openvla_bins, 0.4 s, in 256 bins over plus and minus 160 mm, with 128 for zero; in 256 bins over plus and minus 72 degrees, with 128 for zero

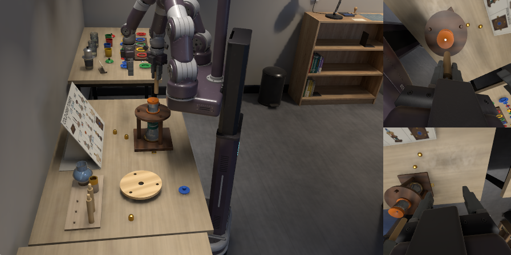R -333 -310 1986, -5 85 52, -23 -52 82, 74. L -175 -255 1827, -7 86 51, -81 -34 48, 21. Base. Camera 1103, 6 -85 -52

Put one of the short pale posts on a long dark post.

128 128 128 128 128 128 200 132 141 151 128 128 128 32 128 128 128
